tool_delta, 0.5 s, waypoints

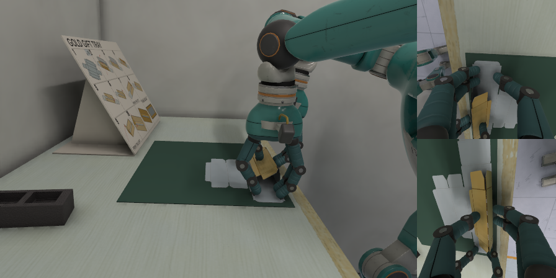R 134 199 639, -20 98 0, 98 20 0, 22, tips 0 -20 145, 12 19 147, -12 19 147. L 110 216 516, 1 100 5, -100 1 1, 22, tips 0 21 146, 12 -19 147, -12 -19 147. Base. Camera 234, 1 25 97, 100 -3 0

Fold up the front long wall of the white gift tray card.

R500502504481501500484t500507500i500490500m500490500 L501499506500500501503t500501500i500498501m500500500 B501500500
